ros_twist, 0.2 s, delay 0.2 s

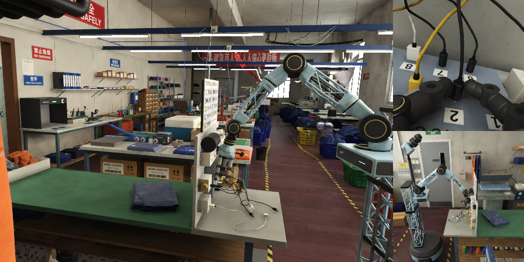R 796 -154 215, 21 1 -98, -1 100 1, 12, tips 0 -19 176, 30 94 177, 0 16 177, -30 97 176. Base. Camera 876 1412 702, 4 -99 -15, -100 -5 3

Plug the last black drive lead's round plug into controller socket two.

twist: {linear: {x: 0.000, y: 0.000, z: 0.000}, angular: {x: 0.00, y: 0.00, z: 0.00}}
gripper: {position: 0.019}
thumb: {thumb_x: 0.000, thumb_y: -0.023, thumb_z: 0.000}
index: {index_x: 0.000, index_y: 0.000, index_z: 0.000}
middle: {middle_x: 0.000, middle_y: 0.021, middle_z: 0.001}
ring: {ring_x: 0.000, ring_y: 0.000, ring_z: 0.000}
cmd_vel: {linear: {x: 0.000, y: 0.000}, angular: {z: 0.00}}
